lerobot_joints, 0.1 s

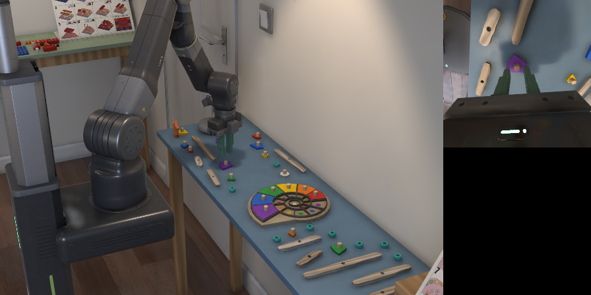R joints -37 48 97 0 34 104, 461 219 54, 0 0 -100, 92 39 1, 26. Torso joints 481. Base. Camera -278 -1510 981, 35 83 -44, 92 -39 -2
{"j1.pos": -36.9, "j2.pos": 48.4, "j3.pos": 97.4, "j4.pos": -0.2, "j5.pos": 33.8, "j6.pos": 104.1, "grip.pos": 23, "t1.pos": 481.1, "forward.pos": 0.0, "left.pos": 0.0, "turn_left.pos": 0.0}

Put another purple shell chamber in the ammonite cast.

{"j1.pos": -36.9, "j2.pos": 48.9, "j3.pos": 97.4, "j4.pos": -0.2, "j5.pos": 33.5, "j6.pos": 104.1, "grip.pos": 23, "t1.pos": 481.1, "forward.pos": -0.1, "left.pos": 0.0, "turn_left.pos": 0.0}
